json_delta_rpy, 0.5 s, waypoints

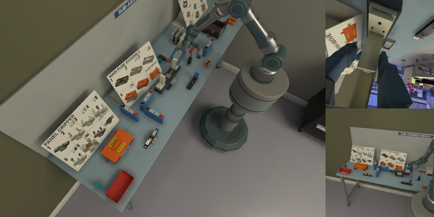R 509 374 158, -21 70 -68, -95 -30 -1, 53. Base. Camera -131 1174 1334, 32 -35 -88, -66 -75 6

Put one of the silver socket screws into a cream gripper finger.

{"arm": {"position": {"x": -1.3, "y": -28.6, "z": 31.2}, "rotation": {"roll": -1.3, "pitch": 0.5, "yaw": -3.0}}, "base": {"forward": 0.0, "left": -0.1, "turn_left": 0.0}}
